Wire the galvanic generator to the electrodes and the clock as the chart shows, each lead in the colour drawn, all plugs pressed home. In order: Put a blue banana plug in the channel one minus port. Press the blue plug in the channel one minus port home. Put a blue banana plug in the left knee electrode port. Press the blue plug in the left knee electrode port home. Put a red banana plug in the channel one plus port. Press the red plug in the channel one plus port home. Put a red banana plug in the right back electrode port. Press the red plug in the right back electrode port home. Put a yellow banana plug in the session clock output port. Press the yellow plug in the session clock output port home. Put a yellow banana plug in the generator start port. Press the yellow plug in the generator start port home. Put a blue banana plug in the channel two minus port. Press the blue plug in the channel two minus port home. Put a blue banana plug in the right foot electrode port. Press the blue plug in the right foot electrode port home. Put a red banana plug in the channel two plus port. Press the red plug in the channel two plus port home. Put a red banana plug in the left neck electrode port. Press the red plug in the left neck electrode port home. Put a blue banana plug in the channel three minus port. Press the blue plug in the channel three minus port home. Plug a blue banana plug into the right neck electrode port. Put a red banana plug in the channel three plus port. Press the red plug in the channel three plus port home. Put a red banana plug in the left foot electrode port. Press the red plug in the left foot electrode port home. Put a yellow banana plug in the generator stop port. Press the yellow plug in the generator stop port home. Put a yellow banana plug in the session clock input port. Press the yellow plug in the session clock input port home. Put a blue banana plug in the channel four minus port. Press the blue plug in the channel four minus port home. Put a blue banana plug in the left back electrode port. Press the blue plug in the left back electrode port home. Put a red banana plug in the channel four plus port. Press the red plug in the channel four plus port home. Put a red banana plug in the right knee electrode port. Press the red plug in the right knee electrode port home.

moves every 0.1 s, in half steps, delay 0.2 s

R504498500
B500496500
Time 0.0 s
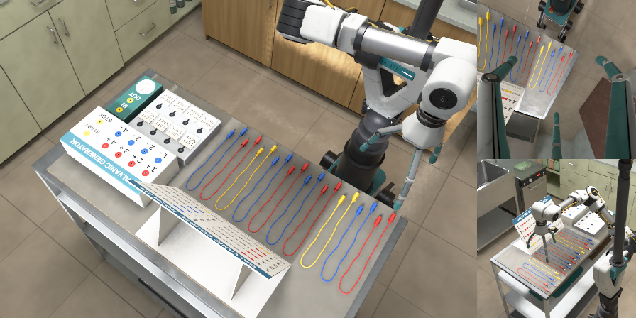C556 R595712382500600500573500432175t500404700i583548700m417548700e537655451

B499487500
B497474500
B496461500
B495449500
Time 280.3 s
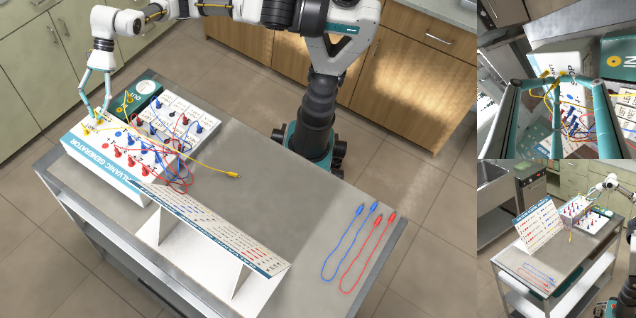C556 R389756462481575437594532509011t500490699i512507698m491506699e452738578

Rt500517494i478487490m522487490
Rt500520493i476485488m526486488
Rt500522491i473484486m528484486
hold
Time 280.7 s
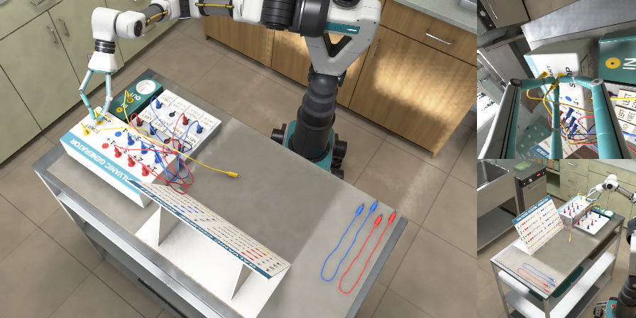C556 R389758463481575436594532509009t500490699i511506697m491504699e453738579

R502502501
R502508501
R502516501
R502518501
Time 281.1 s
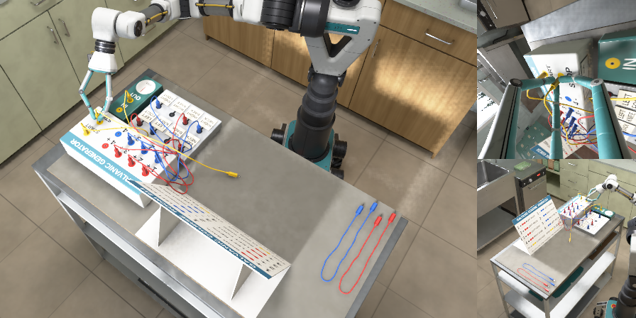C556 R389758463481575436594532509008t500491698i511506697m491504699e453738579

Rt500516494i480487491m522488490
R502502501t500506498i493496498m508496497
R503494499t500499500i501501500m500501500e499506493
R503492499i502501501m499501500e497502492
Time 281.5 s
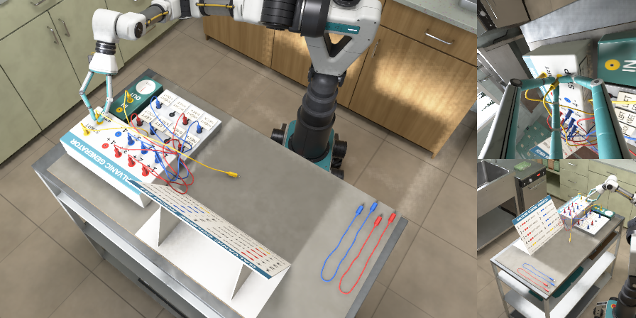C556 R389759463481574436594532509008t500491699i510506697m491504699e453739579

R503490499503500499500t500499500i502501501m499501500
R501486498515498495500t500498500i502501501m499501500
R500480494531498493500i502501500m499501500
R500474489543498489500
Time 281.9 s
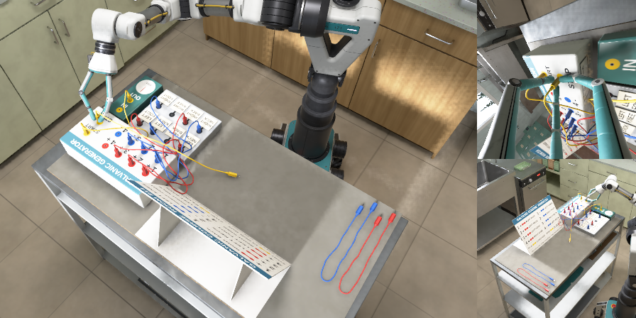C556 R389759463481576437595531509014t500488699i512507698m488506700e452738578

R503470488548498489500
R503466488548498487500t500497500i501501501m498501500
R500468489548498487500m497502500
R500474489548498487500t500497501i500500502
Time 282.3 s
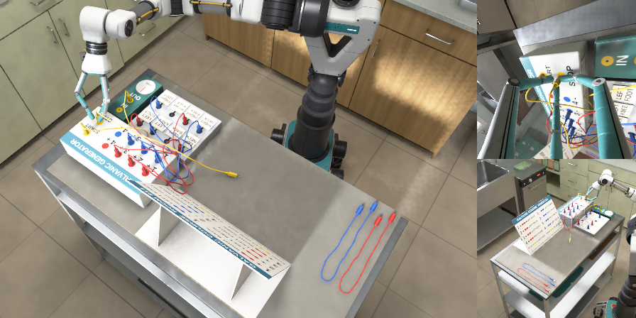C556 R389756462488589457596522517016t500487699i514508697m488507700e443722564

R502484490546498488500i500500501m499501500
R504490495531500493500t500499500
R503494499516500498500
R503496503
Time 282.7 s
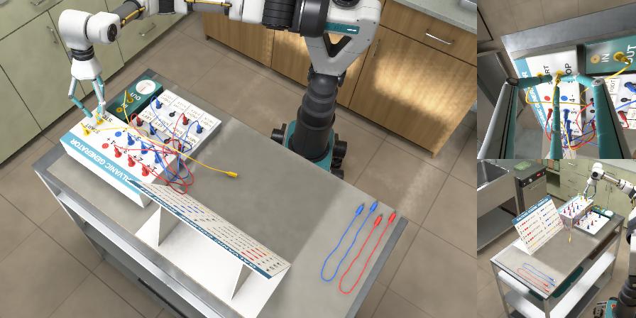C556 R389753462496599484597508523021t500483700i515509699m485509700e439709548

hold
hold
hold
hold
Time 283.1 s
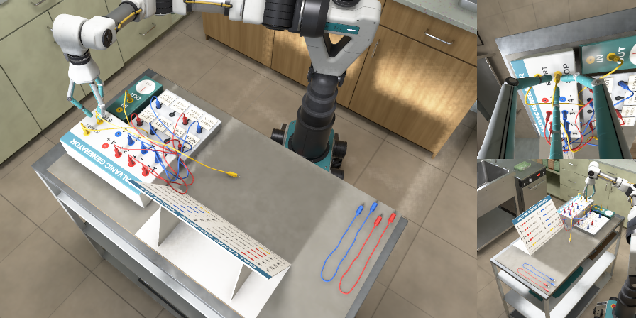C556 R389753462496599488597507523022t500483699i515509699m485509700e439708546

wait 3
Rt500504500i496498500m504498500
hold
R505496504t500500501i500499500m501499500
Rt500504499i495497498m506496498
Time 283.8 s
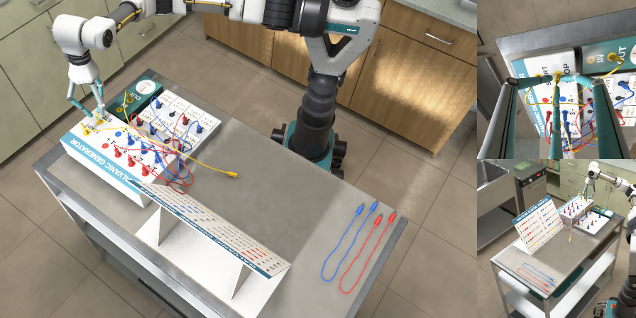C556 R389753462496599488597507523017t500485699i513508699m487508700e439708546

Rt500502500i499499500m502499500
Rt500505500i497498501m504498500
Rt500503501i498499501m503498501
Rt500505500i496498500
